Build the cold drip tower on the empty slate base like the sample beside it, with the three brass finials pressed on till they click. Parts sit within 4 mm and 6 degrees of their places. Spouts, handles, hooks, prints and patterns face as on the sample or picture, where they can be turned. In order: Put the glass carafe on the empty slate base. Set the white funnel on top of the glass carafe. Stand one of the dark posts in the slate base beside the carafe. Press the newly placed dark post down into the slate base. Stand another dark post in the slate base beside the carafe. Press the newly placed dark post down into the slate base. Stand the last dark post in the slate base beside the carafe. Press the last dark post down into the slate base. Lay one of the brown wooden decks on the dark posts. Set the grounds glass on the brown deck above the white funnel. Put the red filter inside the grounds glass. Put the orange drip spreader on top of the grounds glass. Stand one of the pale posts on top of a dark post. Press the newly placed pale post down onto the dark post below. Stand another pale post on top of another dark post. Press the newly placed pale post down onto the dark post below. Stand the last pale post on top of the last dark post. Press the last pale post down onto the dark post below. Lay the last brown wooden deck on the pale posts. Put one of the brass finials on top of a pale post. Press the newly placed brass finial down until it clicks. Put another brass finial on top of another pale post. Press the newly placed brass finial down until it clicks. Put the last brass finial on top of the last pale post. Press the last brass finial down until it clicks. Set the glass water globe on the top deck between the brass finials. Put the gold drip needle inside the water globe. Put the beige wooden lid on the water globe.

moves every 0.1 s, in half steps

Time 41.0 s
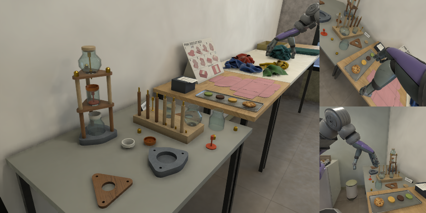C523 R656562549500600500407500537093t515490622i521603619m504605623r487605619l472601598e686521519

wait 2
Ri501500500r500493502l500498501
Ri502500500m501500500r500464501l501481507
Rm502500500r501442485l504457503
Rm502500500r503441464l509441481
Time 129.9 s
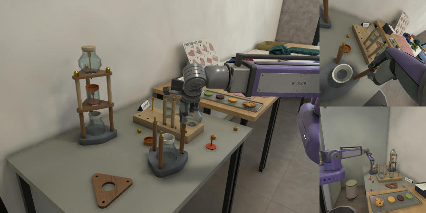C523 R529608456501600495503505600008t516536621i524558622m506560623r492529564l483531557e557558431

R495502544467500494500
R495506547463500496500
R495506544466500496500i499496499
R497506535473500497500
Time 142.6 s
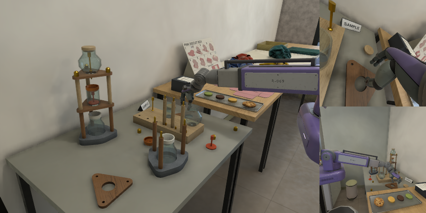C523 R544638559499600502460498592044t514518622i523577623m506577622r492531578l482532570e577582516

R502534513
R500516503
hold
R501500499
hold
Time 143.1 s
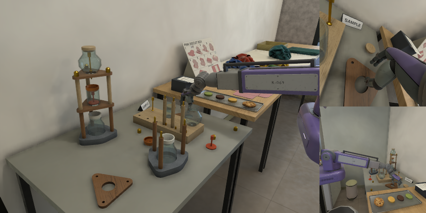C523 R545641560499600501460498591044t514518622i523577623m506577622r492531578l482532570e577586518

hold
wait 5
R500506500
R500514500503500500500
R500522500
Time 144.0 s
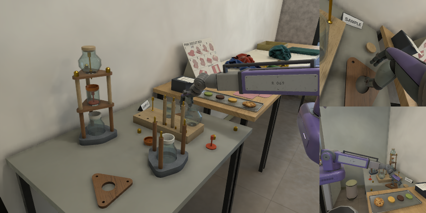C523 R544643560499600502460498591044t514518622i523577623m506577622r492531578l482532570e577587518

R501524499
R501522499
R501518499
R500510500
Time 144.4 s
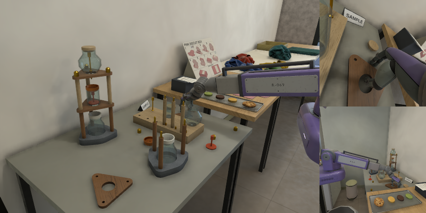C523 R544647559499600503460497591044t514518621i523577623m506577622r492531578l482532570e577591518

hold
R501504501
Rt501500501
hold
Rt501500501
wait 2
R500504500
Rt500503500i500497500m500497500
Rt500504500i500495500m500496500
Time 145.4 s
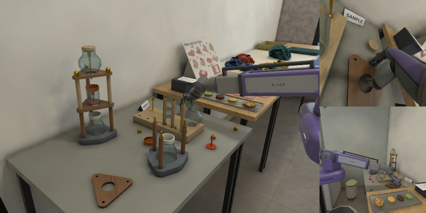C523 R544647559499600502460498591043t515518622i523576623m506577622r492531578l482532570e577591518

Rm500496500
Rt501504500i500497500m500496500
Rt501504500i500497500m500496500
Rt501505500m500496500
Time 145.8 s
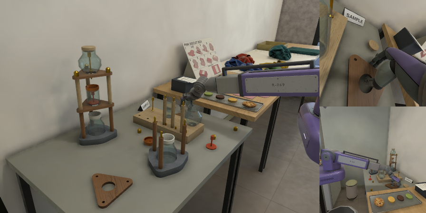C523 R544647559499600502460498591037t514519622i523571623m506571622r492531578l482532570e577591518

Ri500497500m500496500
Rt501506500m500496500
Ri500497500m500496500
Rt500506500m500496500
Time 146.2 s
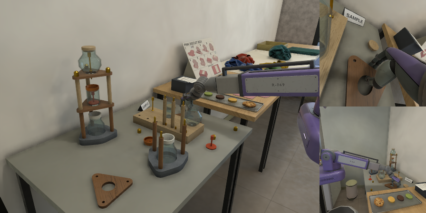C523 R544647559499600502460498591031t515522622i523568623m506566623r492531578l482532570e577591518

Rt500501500i500497500m500501500
Ri500497500m500501500
R501504501
Rt501506499i500501500m500497499
Rt501512497i500498499m500495498r500499497l501500498
Rt501517496i499495499m500493498r500499496l501499496
Ri499494499m500493498r500499496l502499496
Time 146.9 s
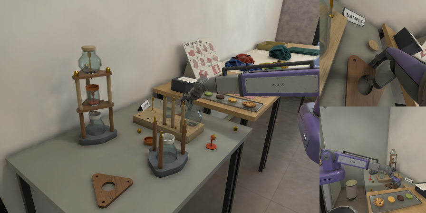C523 R545647559499600502460498591028t515523621i523566623m506566622r492531576l482532568e577591518

Rr500499496l502499496
Ri500494499r500499496l501499496
Rr500499496l501499496
Rr500499496l501499496
